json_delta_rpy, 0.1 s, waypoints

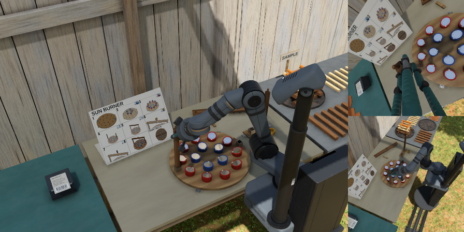R 524 297 250, 70 0 -71, 0 -100 0, 30. Base. Camera -665 893 1409, 71 -35 -62, -47 -88 -4

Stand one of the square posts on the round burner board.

{"arm": {"position": {"x": 0.0, "y": 0.0, "z": -7.5}, "rotation": {"roll": -0.5, "pitch": -0.1, "yaw": -0.2}, "grip": 0.16}, "base": {"forward": 0.0, "left": 0.1, "turn_left": 0.0}}
